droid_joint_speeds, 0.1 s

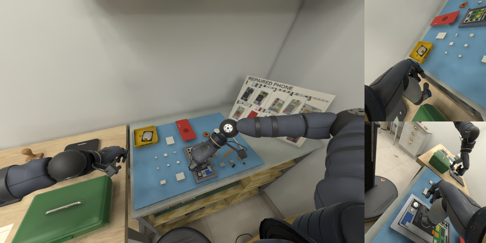R joints 90 63 -114 119 122 -44 -66, 358 -153 941, -7 11 -99, -17 98 12, 12, tips 18 28 106, 18 67 108, 6 44 74, -10 40 66, -22 40 59. L joints 82 63 -98 133 46 -57 57, 439 168 969, 0 0 -100, -90 43 0, 6, tips 18 -32 106, 18 -61 108, 7 -43 74, -10 -40 66, -21 -39 59. Torso joints 741. Base. Camera 130 -21 1458, 71 -18 -68, -24 -97 0

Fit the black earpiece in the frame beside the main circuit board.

[-0.07, -0.35, 0.20, -0.22, 0.09, -0.66, -0.69, 0.78, 0.000, 0.000, 0.000, 0.000, 0.000, 0.000, 0.000, 0.000, 0.000, 0.000, 0.000, 0.000, 0.000, 0.000, 0.000, 0.00, 0.00, 0.00, 0.01, -0.01, -0.01, 0.01, 0.94, 0.000, 0.000, 0.000, 0.000, 0.000, 0.000, 0.000, 0.000, 0.000, 0.000, 0.000, 0.000, 0.000, 0.000, 0.000, 0.000, 0.000, 0.000, 0.00]
